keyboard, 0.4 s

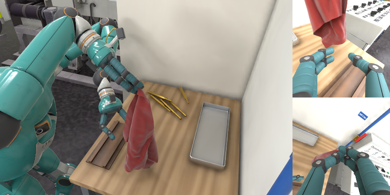R -25 312 459, 72 56 -41, -10 -50 -86, 0, tips 0 0 143, 12 2 147, -12 -5 143. L -94 589 559, 34 52 -79, -92 0 -40, 34, tips 0 26 146, 12 -25 147, -12 -25 147. Base. Camera 1583, 1 60 80, 100 -1 0

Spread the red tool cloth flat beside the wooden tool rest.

R> d5 r1 s1 i20 e14 l10
